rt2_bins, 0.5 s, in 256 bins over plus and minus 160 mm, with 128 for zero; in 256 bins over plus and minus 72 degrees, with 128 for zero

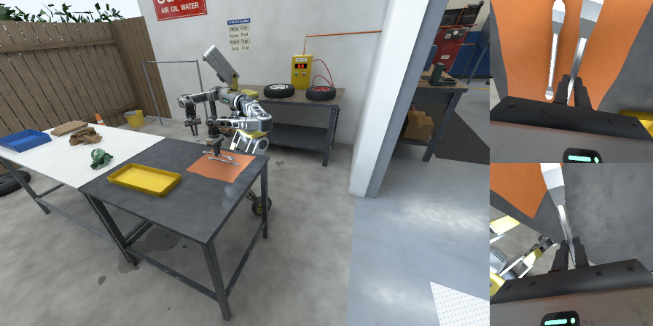R 389 25 121, 0 0 -100, 98 -17 0, 12. L 358 324 86, 0 0 -100, 86 51 1, 12. Base. Camera 734 1357 701, -40 -74 -54, -85 51 -7

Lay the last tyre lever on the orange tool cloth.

0 128 128 128 128 128 128 255 115 114 129 128 128 129 254 128 128 128
